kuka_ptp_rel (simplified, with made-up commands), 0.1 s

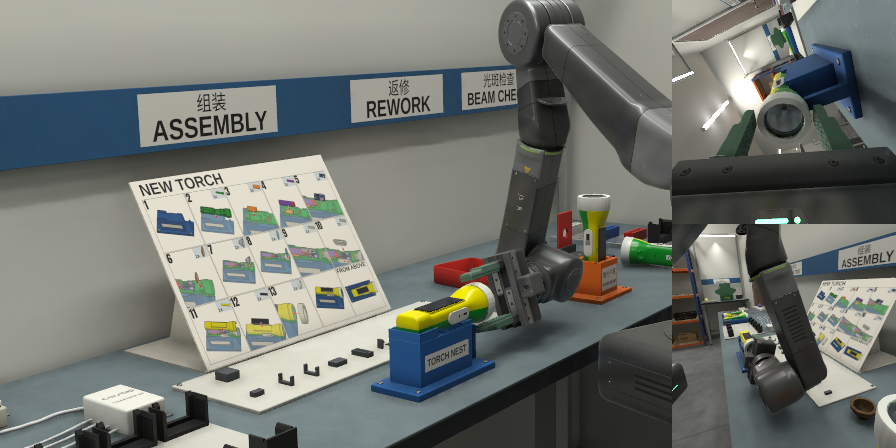R joints 2 69 94 68 97 123, 365 168 885, -35 94 0, -28 -10 -95, 63. Torso joints 478. Base. Camera -784 1014 1240, 87 -47 -16, -48 -88 -4

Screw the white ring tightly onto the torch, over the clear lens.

PTP_REL {A1 -0.02, A2 0.01, A3 0.01, A4 -0.15, A5 -0.02, A6 -11.03}
